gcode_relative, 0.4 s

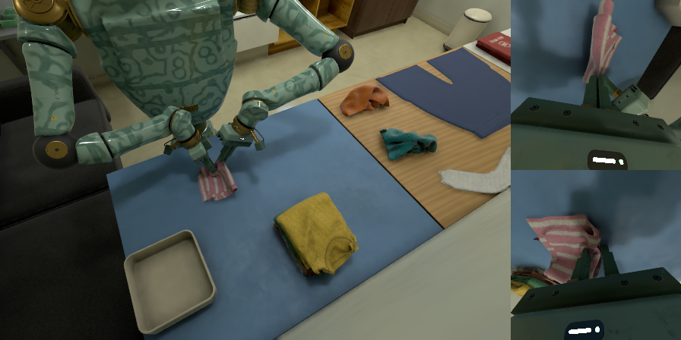R 280 18 23, 29 32 -90, -95 1 -30, 22. L 298 58 81, 8 -56 -82, 13 -81 57, 2. Base. Camera 795 -32 746, -52 22 -83, 36 93 2

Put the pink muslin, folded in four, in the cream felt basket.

T1 G91 G1 X0.5 Y0.1 Z-0.4 A0.1 B-0.4 C0.0 S17.0
T2 G91 G1 X0.0 Y0.0 Z0.0 A0.0 B0.0 C0.0 S0.0
